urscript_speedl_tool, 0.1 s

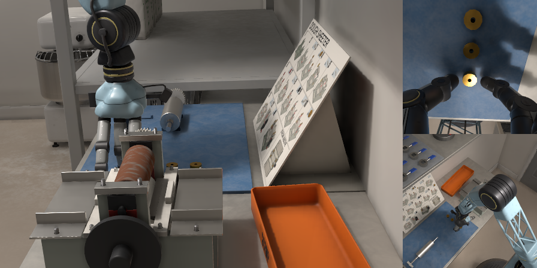R -174 466 1119, 1 100 0, -3 0 -100, 35, tips 0 -30 176, 30 124 157, 0 28 178, -30 124 157. Camera 503, -1 35 94, 100 4 0

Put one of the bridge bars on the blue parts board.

speedl(in_tool([0.000, 0.003, -0.120, 0.00, 0.00, 0.00]), a=5)
rq_move(202)
set_thumb([0.000, 0.020, -0.005])
set_index([0.000, 0.000, 0.000])
set_middle([0.000, -0.035, -0.010])
set_ring([0.000, 0.000, 0.000])
